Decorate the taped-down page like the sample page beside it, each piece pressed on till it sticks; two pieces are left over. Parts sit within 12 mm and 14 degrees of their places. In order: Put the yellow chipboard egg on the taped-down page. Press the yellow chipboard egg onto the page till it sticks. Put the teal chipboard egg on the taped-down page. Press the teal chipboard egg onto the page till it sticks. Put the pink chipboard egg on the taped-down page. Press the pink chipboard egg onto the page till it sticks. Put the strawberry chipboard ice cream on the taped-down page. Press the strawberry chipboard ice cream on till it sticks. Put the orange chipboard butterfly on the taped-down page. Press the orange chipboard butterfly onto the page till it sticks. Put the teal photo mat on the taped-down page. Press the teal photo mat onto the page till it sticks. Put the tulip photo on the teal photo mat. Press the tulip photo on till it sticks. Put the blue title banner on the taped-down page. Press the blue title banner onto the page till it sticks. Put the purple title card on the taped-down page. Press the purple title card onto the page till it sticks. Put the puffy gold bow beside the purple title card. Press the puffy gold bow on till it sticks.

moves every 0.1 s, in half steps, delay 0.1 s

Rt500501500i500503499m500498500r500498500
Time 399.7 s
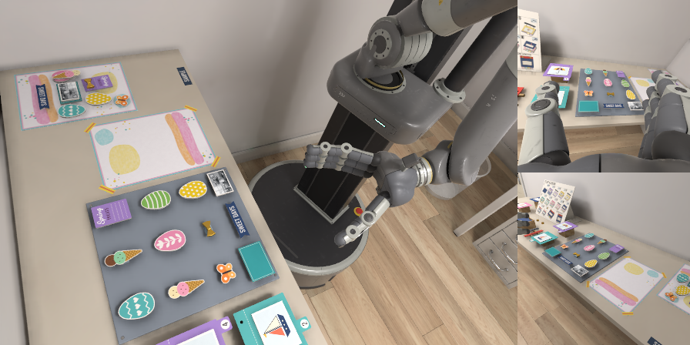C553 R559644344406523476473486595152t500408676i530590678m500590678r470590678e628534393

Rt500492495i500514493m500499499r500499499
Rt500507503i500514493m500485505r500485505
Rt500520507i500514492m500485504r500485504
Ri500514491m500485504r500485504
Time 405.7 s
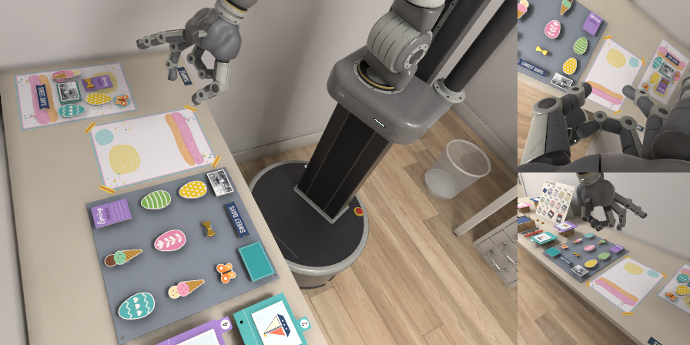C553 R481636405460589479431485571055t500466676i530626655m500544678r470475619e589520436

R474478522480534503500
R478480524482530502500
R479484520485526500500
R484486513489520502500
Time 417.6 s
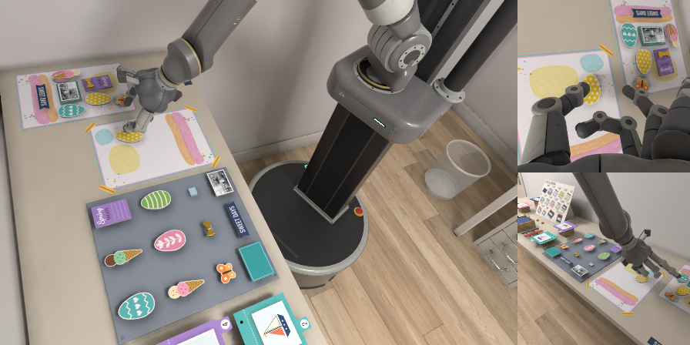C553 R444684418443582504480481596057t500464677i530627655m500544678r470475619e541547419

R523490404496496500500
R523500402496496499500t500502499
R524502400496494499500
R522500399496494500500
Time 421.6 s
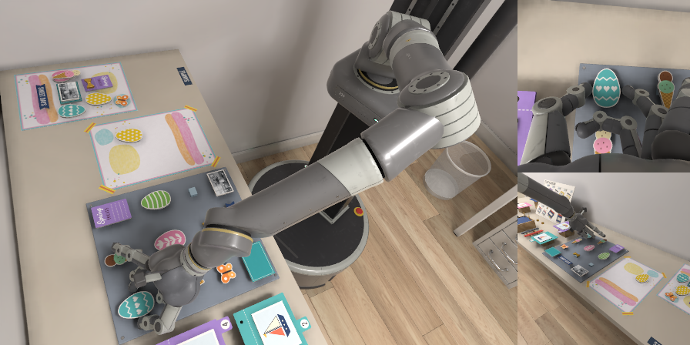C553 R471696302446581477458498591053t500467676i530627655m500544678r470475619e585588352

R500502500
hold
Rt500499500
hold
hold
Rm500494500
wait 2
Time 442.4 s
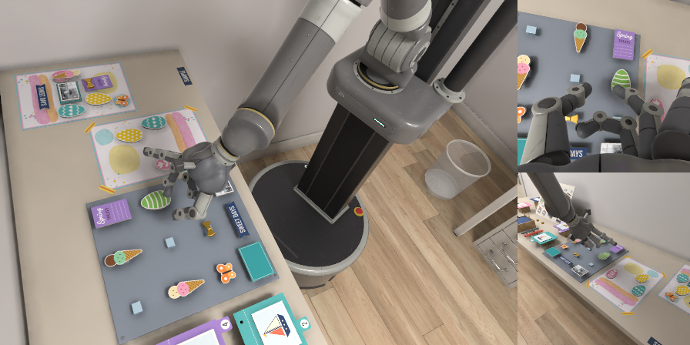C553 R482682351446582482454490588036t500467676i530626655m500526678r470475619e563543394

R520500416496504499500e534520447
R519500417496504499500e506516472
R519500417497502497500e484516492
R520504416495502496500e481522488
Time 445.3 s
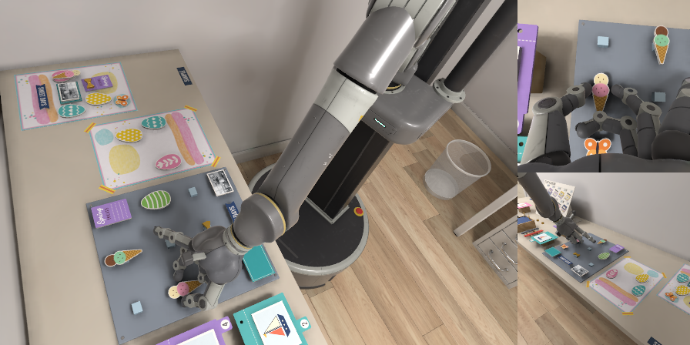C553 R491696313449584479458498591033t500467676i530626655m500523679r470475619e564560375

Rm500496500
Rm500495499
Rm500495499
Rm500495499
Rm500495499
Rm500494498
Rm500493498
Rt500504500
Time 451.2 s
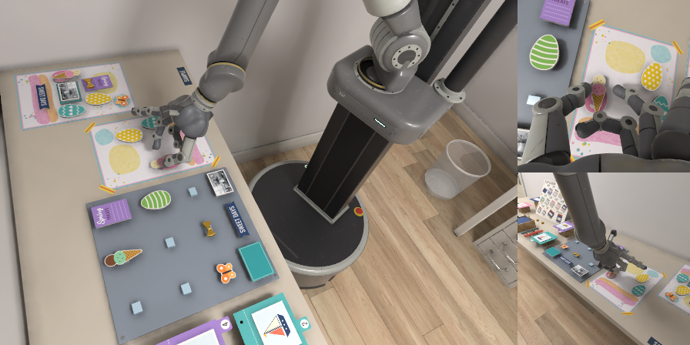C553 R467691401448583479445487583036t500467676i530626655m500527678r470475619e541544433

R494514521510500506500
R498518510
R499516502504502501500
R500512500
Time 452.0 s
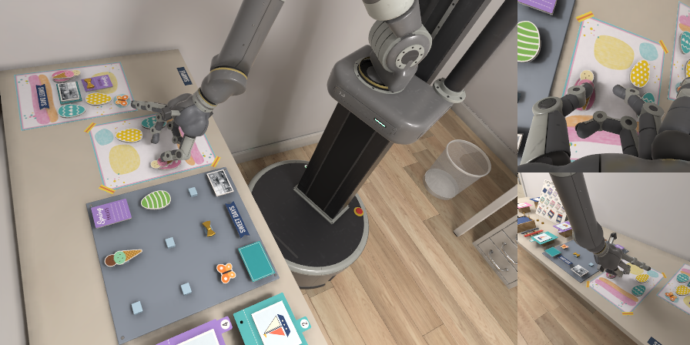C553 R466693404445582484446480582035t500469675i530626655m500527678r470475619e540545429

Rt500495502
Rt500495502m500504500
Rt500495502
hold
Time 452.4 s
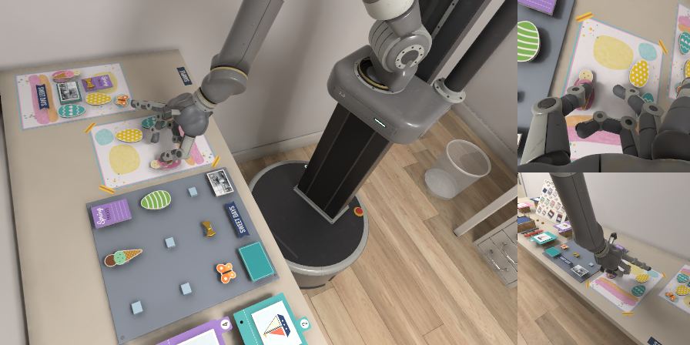C553 R466693405444582483446480582038t500467676i530626655m500528678r470475619e540545429

Rt500496502
hold
Rt500497502
Rt500498501
hold
Rt500498500
hold
Rt500497499
hold
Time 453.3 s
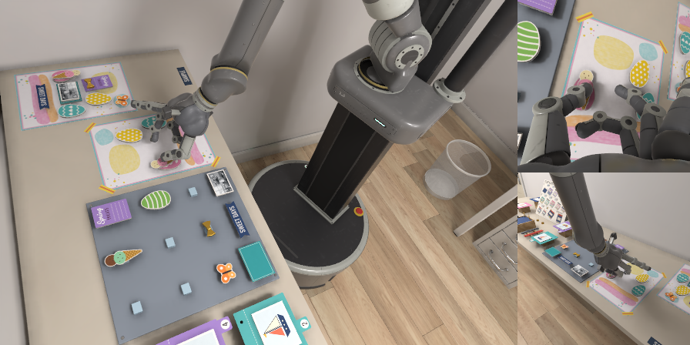C553 R466693404445582483446480582039t500468675i530626655m500530678r470475619e539545429

Rt500497500
R500504500t500497502
R503482499
R506456490500502500500t500498503
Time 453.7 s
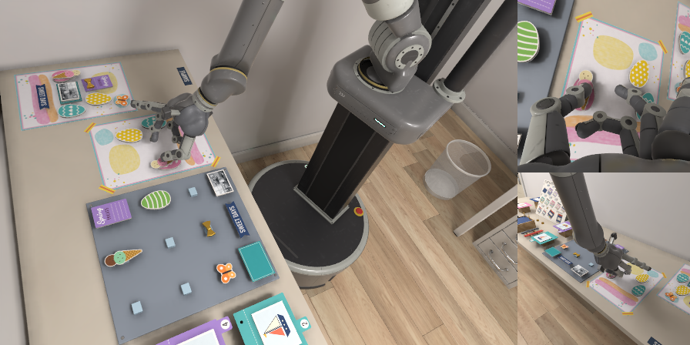C553 R466692405445582484446480582042t500465676i530626655m500530678r470475619e541544429

R520442465498502499500t500501501
R539452438497504497500t500502500
R546474421495504496500t500502499
R549492412494504498500
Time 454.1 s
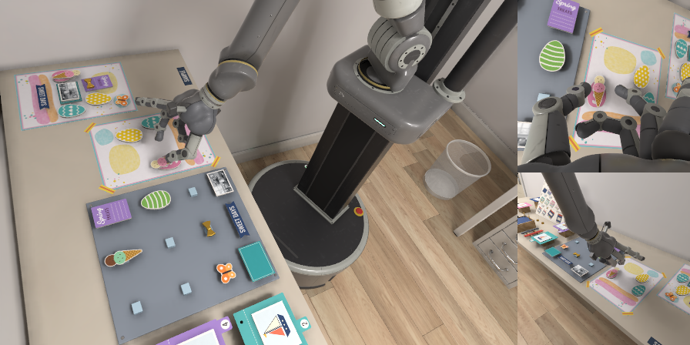C553 R473682392446582483448483584041t500466677i530626655m500530678r470475619e552537422

R553502413496506499500
R554500412496504499500
R552500411494504498500
R551500413494504498500e548504431
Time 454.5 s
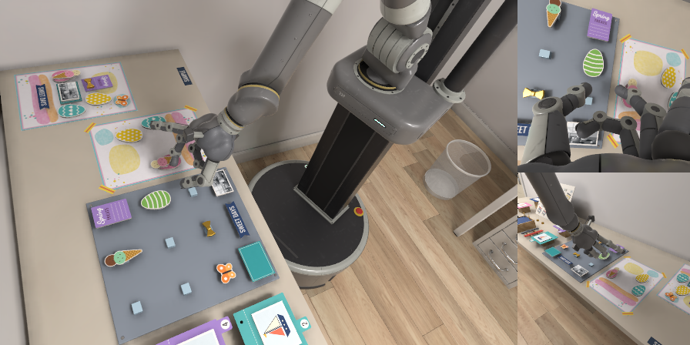C553 R485682373446582482451487586040t500467676i530626655m500530678r470475619e561537407

R551500413496504499500e555506429
R554500412496504499500e557508436
R553500413494504498500e559510437
R553500413494504498500e565512437
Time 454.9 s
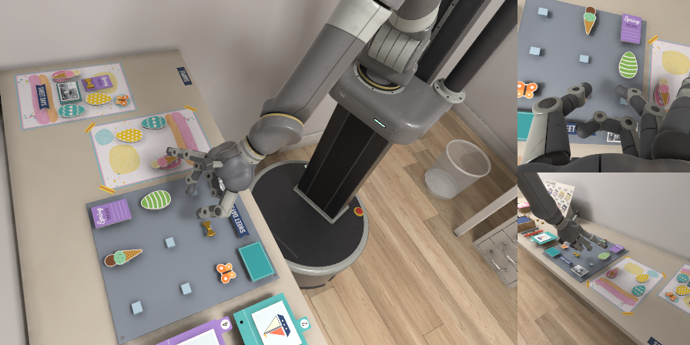C553 R497682354447582480454491588040t500467676i530626655m500530678r470475619e573538393

R552500411494504498500e566516440
R553502413497504497500e566518446
R548504420496504499500e562522451
R545508423494504498500e553524456
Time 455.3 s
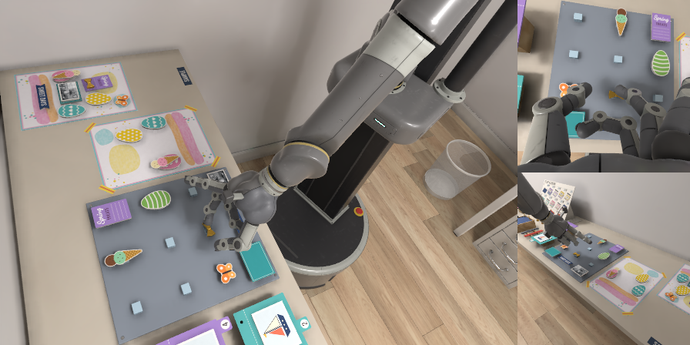C553 R508683335448583479456495590040t500467676i530626655m500530678r470475619e588542381

R541518432e537526461
R532528446498502499500
R519522467498502499500
R508508486
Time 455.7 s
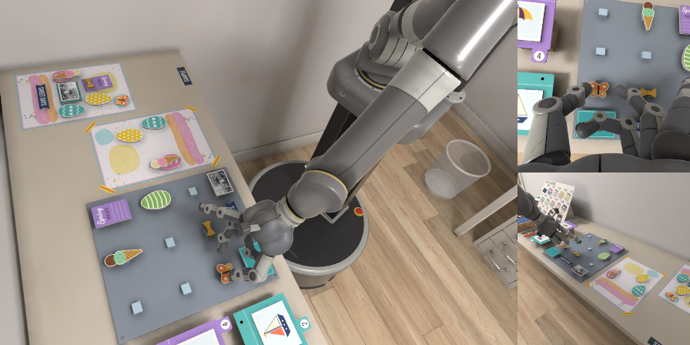C553 R516687323448583479458497591040t500467676i530626655m500530678r470475619e594548373

hold
hold
hold
hold
R500514500
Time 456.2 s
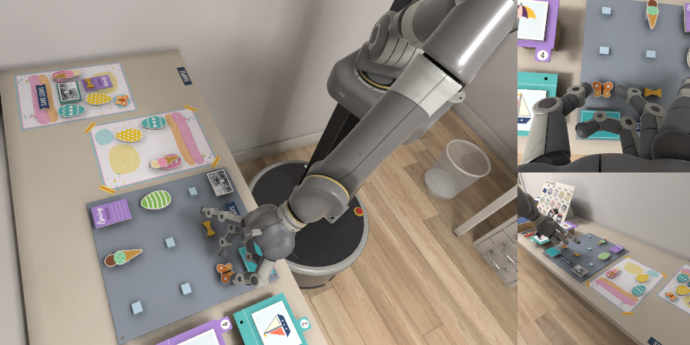C553 R516687323448583478458497591040t500467676i530626655m500530678r470475619e593548373

R500530500
R500534500
R500528500
R500520500
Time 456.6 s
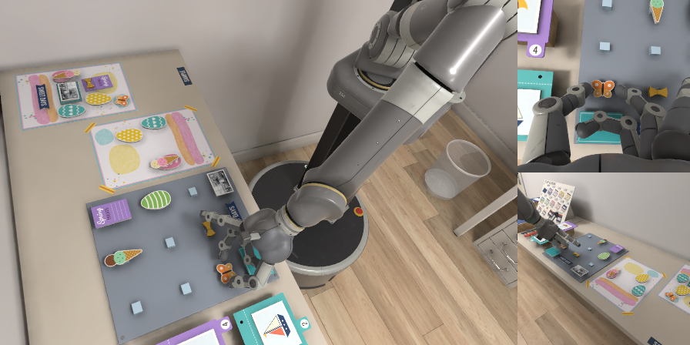C553 R516693323448583479458497591040t500467676i530626655m500530678r470475619e589551371

R500516500498502499500
R501510503
R498502506500500500500
R498500506
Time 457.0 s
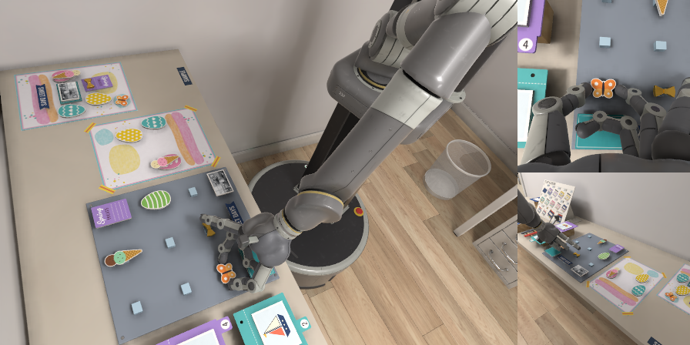C553 R516696323448583478459498591040t500467676i530626655m500530678r470475619e586552371

Rt500501499
Rt500503499
Rt500504499
Rt500504499
Rt500505499
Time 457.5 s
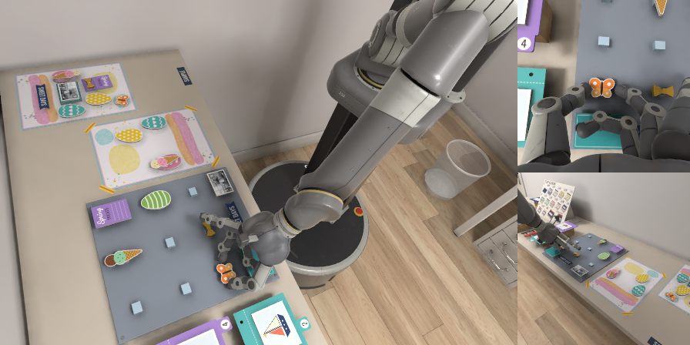C553 R516696324448583478458498591040t500468676i530626655m500530678r470475619e586552371

R499500502t500501500
Rt500498501
hold
hold
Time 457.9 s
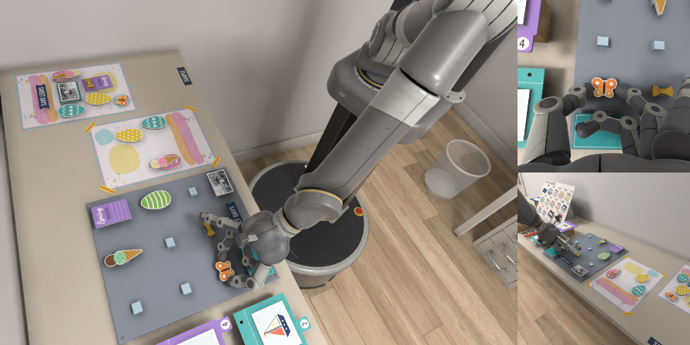C553 R515696324448583478458498591039t500469676i530626655m500530678r470475619e586552371

R500502500t500497500
Rt500496500
Rt500495500
hold
Rt500497501
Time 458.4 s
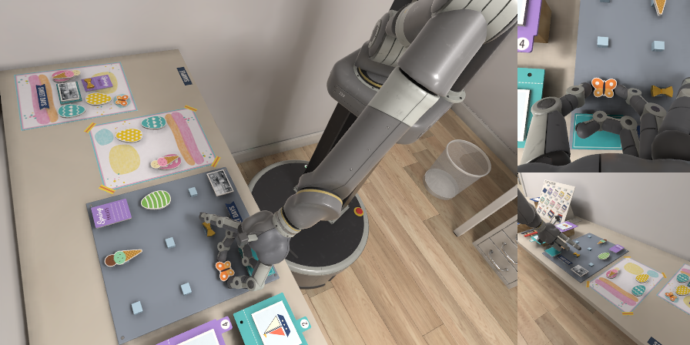C553 R515696324448583478458498591042t500465676i530626655m500530678r470475619e586552371

Rt500499501
Rm500497501
Rt500503501
Rt500504500
Rt500506500m500496500
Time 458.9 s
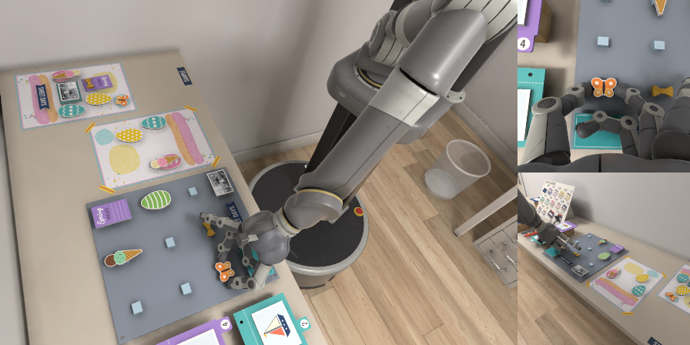C553 R516696324448583478458498591038t500467676i530626655m500528679r470475619e585552371

Rt500506499m500495500
Rt500504499
Rt500502499m500495499
Rt500499499m500495499
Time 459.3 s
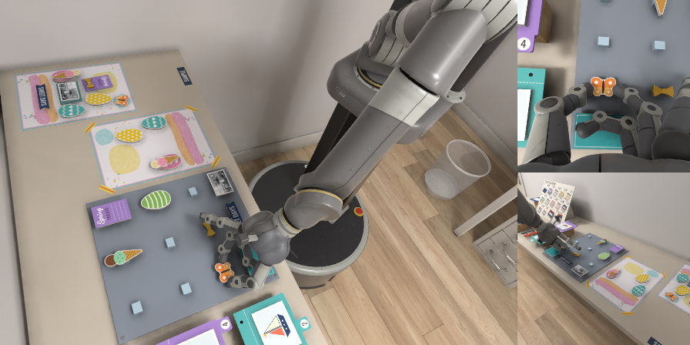C553 R515696324448583478458498591033t500469676i530626655m500525679r470475619e585552371

Rt500497499m500495499
Rt500496499m500495499
Rt500496499
Rt500497500
Rt500499501
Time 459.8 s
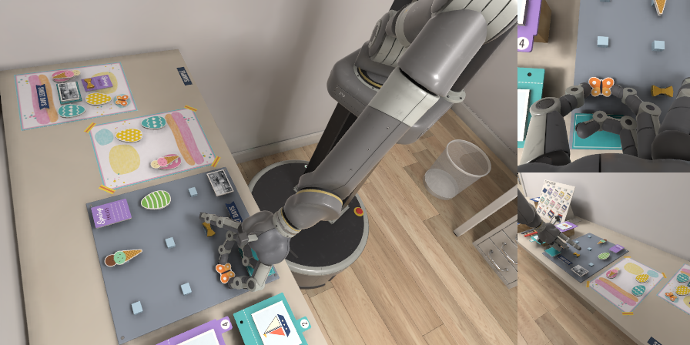C553 R515696324448583478458498591034t500465675i530626655m500522679r470475619e586552371

R498500499t500502502
R498494499t500503502m500497499
R498486499t500503502
R500474500t500505501
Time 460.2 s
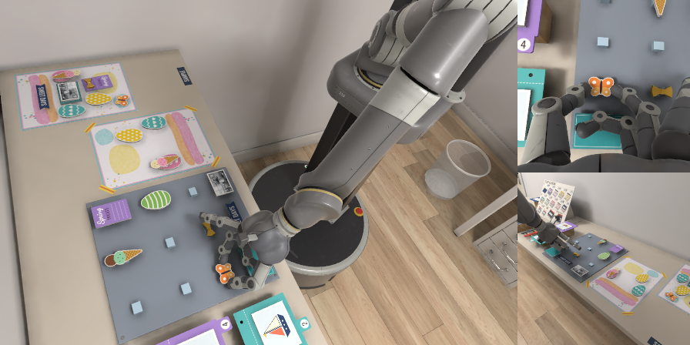C553 R515695324448583478458498591033t500466677i530626655m500522679r470475619e587551372

R502468501t500506499
R499478502t500506498
Rt500502498
Rt500499498
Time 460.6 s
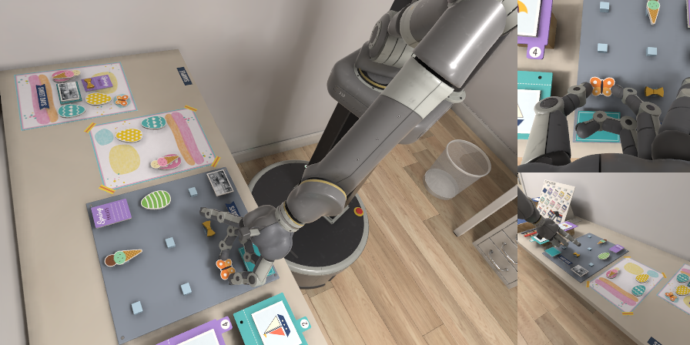C553 R515690324448583478458498591032t500468677i530626655m500523679r470475619e591549373

R500500500t500498498
hold
R497496501e507500498
R486482514500502500500e513492505
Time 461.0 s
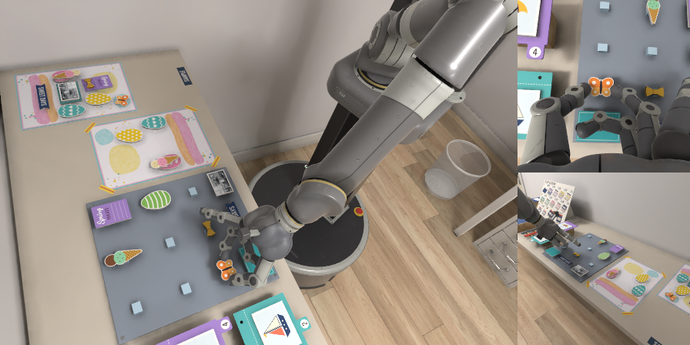C553 R515690324448583478458498591033t500465675i530626655m500522679r470475619e592549372

R474466528500504500500
R455470549500506500500
R438484566500508500500
R428494575500508500500
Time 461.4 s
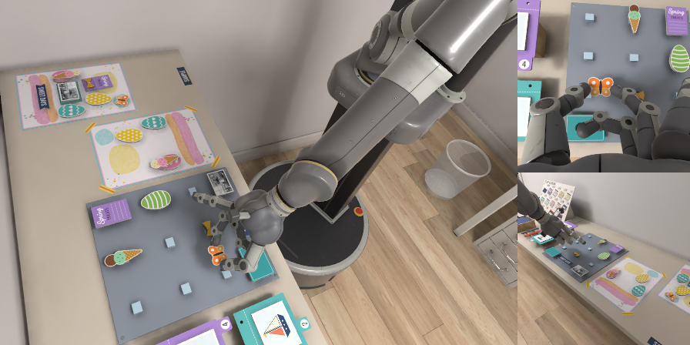C553 R506685334447583481462498593033t500465675i530626655m500521679r470475619e587545378

R430498576500508500500
R432498574500508500500
R430500576500508500500
R430500576500508500500
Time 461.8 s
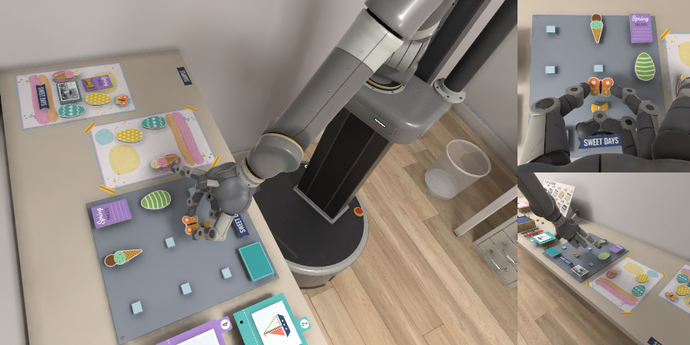C553 R490684351446583484468497595033t500465675i530626655m500521679r470475619e571542388

R430500574500508500500
R430500574500510500500
R430500574500510500500
R430498574500508500500
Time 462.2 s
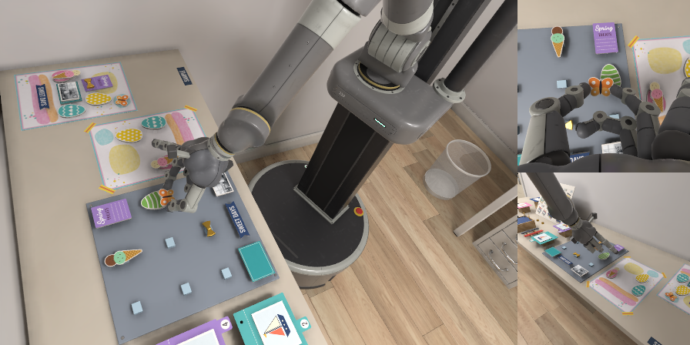C553 R474684367445583488475497597033t500465675i530626655m500521679r470475619e559543397

R432500574500508500500
R430500576500508500500
R430500576500508500500
R430498574500508500500
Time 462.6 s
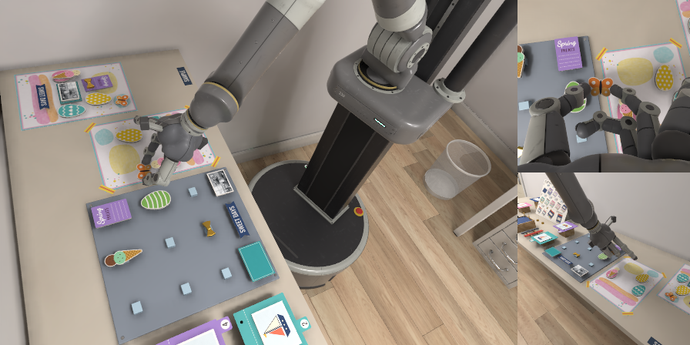C553 R458684384445583491481497598033t500465675i530626655m500521679r470475619e549545406

R430498574500508500500
R430500574499508502500
R430500574499510502500
R430500576500510500500
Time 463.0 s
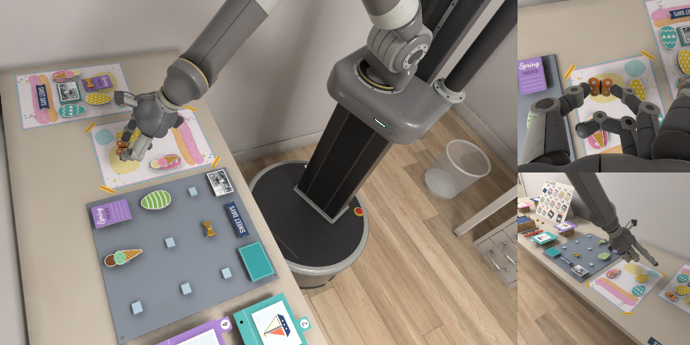C553 R443684400444583495487498599033t500465675i530626655m500521679r470475619e541549414

R433502573500508500500
R441516563500508500500
R452532552499508502500
R474544528
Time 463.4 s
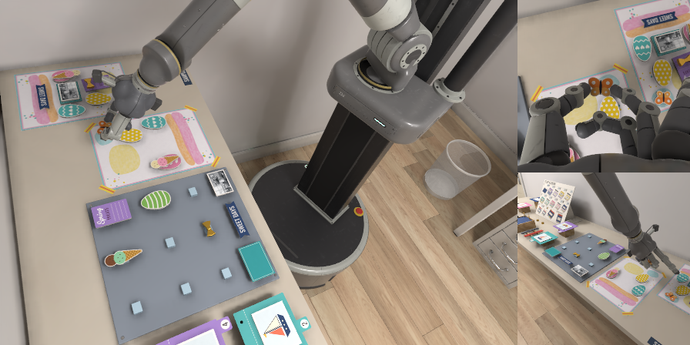C553 R430688414444583498494498600033t500465675i530626655m500521679r470475619e533556419

R492546510
R498538499
R501528498
R502516501
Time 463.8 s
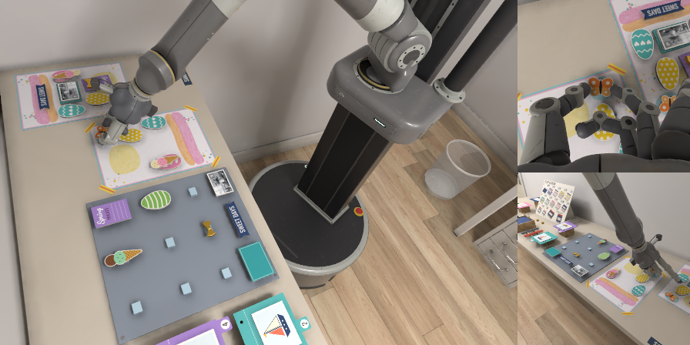C553 R428697416444583499494498600033t500465675i530626655m500521679r470475619e527561422

hold
hold
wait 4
R501500498
hold
